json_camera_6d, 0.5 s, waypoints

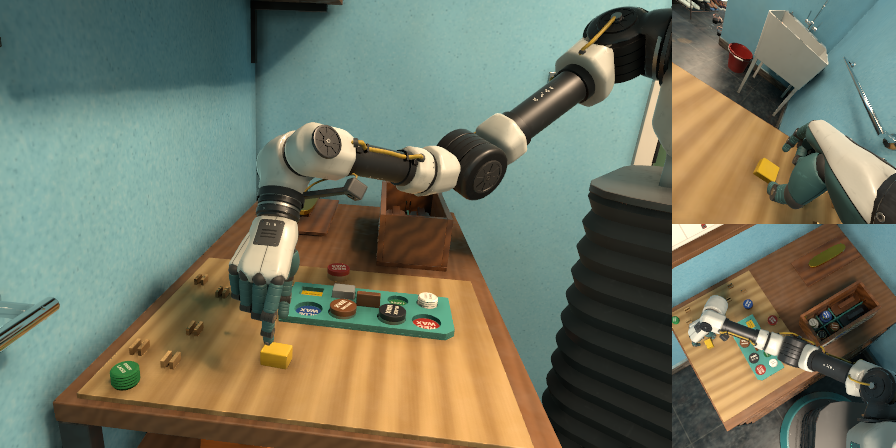R -80 131 609, -4 95 32, -18 31 -93, 32, tips 15 14 124, 15 79 125, 7 43 74, -10 40 66, -22 39 60. Base. Camera 395, 5 -95 -32
{"arm": {"position": [-0.080, 0.131, 0.609], "rotation": [0.983, 0.094, -0.159, -0.180, 0.311, -0.933], "gripper": 0.032, "thumb": [0.015, 0.014, 0.124], "index": [0.015, 0.079, 0.125], "middle": [0.007, 0.043, 0.074], "ring": [-0.010, 0.040, 0.066], "little": [-0.022, 0.039, 0.060]}, "base": [0.000, 0.000, 0.000]}

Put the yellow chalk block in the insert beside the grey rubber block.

{"arm": {"position": [-0.080, 0.159, 0.618], "rotation": [0.981, 0.106, -0.164, -0.189, 0.306, -0.933], "gripper": 0.024, "thumb": [0.015, 0.021, 0.124], "index": [0.015, 0.073, 0.125], "middle": [0.007, 0.043, 0.074], "ring": [-0.010, 0.040, 0.066], "little": [-0.021, 0.039, 0.060]}, "base": [0.000, 0.000, 0.001]}
